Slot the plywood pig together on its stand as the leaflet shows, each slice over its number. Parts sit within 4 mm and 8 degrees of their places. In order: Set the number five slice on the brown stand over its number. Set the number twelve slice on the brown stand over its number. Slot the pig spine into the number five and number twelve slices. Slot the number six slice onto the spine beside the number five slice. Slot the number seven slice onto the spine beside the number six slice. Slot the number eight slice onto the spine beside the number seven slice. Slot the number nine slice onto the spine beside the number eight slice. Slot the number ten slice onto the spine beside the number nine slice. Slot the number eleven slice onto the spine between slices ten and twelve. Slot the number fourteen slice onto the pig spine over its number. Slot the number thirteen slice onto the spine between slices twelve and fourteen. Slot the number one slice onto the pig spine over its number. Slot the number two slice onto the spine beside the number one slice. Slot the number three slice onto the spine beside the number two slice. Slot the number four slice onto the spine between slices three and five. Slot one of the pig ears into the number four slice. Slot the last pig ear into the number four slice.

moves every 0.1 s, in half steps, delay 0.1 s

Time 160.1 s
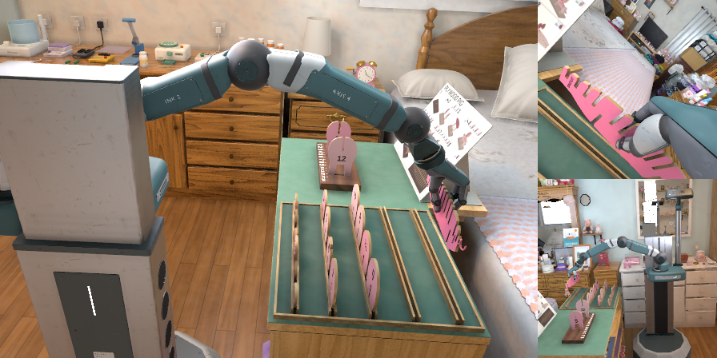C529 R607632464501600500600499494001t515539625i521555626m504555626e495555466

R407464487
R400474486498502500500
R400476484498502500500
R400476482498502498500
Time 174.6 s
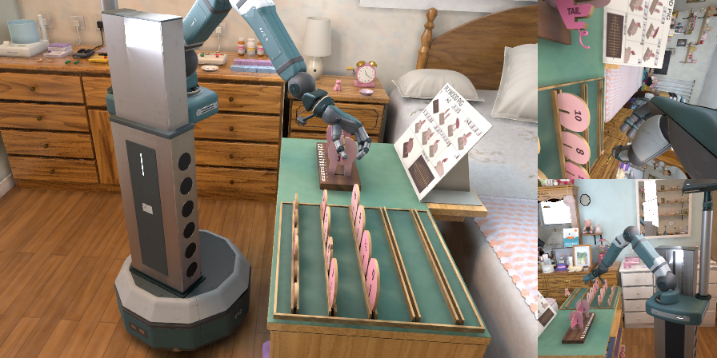C529 R560623508510563423599500513025t515526625i521567625m504567626e476528583

R500500500 B519499446
B516499456
B512499466
R500498500 B508499477
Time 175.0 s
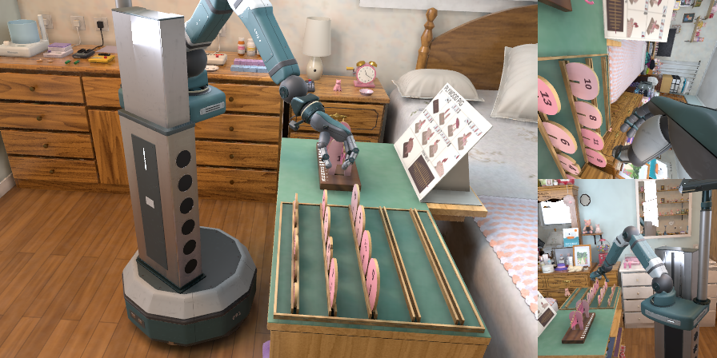C529 R549623494499563422600500498025t515526625i521567625m504567626e477528581

B504499489
R502500501
hold
hold
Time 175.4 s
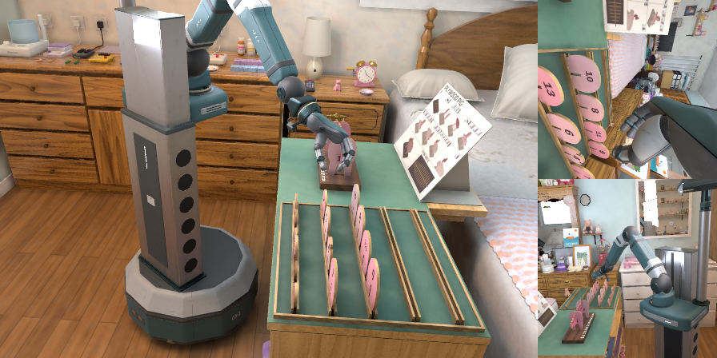C529 R547623492496563422600499495025t515526625i521567625m504567626e477527581

hold
R500524500
R498550499
R500576497
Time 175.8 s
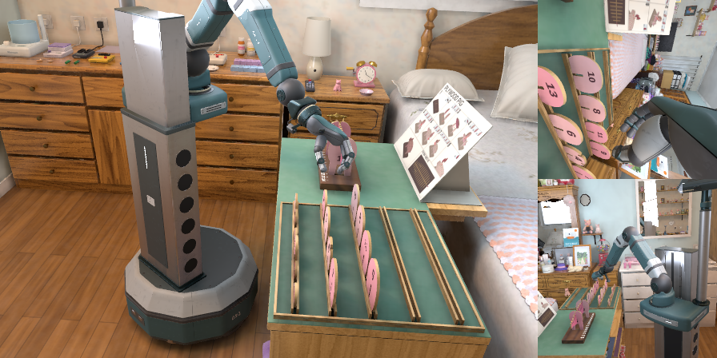C529 R547626492496563422600499495025t515526625i521567625m504567626e478528580

R498588496
R498582499
R500564500
R502534501
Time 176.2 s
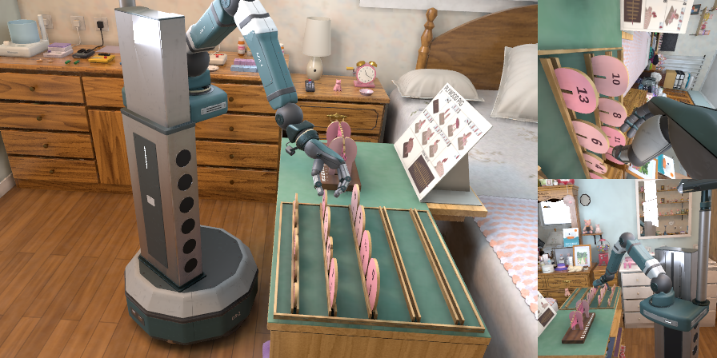C529 R547643492496563422600500495025t515526625i521567625m504567626e483537574

hold
hold
R499500502
R500504500t500507500i500496501m500494500
R499520502502500501500
